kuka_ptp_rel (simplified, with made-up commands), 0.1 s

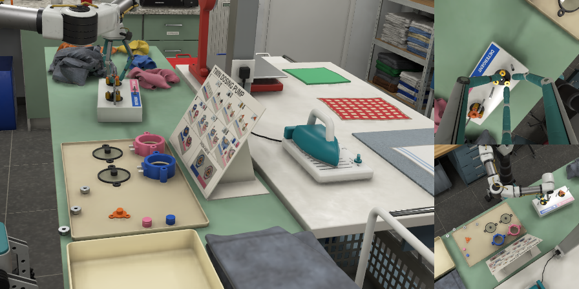R joints 85 30 -81 84 -95 95 61, 559 -61 154, 0 0 -100, -99 13 0, 29, tips 0 -21 199, 18 11 199, -18 10 199. Torso joints 415. Base. Camera 61 -1924 752, 41 82 -40, 91 -42 7

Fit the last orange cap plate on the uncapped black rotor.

PTP_REL {A1 -0.43, A2 3.50, A3 0.19, A4 2.31, A5 0.13, A6 -0.19, A7 -1.84}
